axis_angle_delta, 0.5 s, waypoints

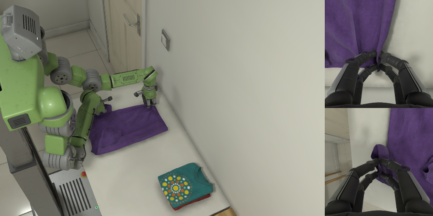R 329 158 75, 27 39 -88, 0 -92 -40, 0, tips 18 -5 148, 18 8 148, -18 8 148, -18 -8 148. L 604 120 20, 0 0 -100, 0 100 0, 0, tips 18 4 147, 18 -11 147, -18 -8 147, -18 7 148. Base. Camera 62 -1042 1658, 29 53 -79, 90 -43 5

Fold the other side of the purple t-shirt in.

right position: 0.0 -3.5 2.2; rotation: -0.83 0.53 0.19 4.6; thumb: 0.0 3.3 -2.3; index: 0.0 -4.4 -3.2; middle: 0.0 -4.3 -3.2; ring: 0.0 4.4 -3.4
left position: 0.0 -1.3 1.7; thumb: 0.0 -3.1 -2.2; index: 0.0 4.4 -3.1; middle: 0.0 4.1 -3.1; ring: 0.0 -4.3 -3.3
base: 0.0 0.0 0.0
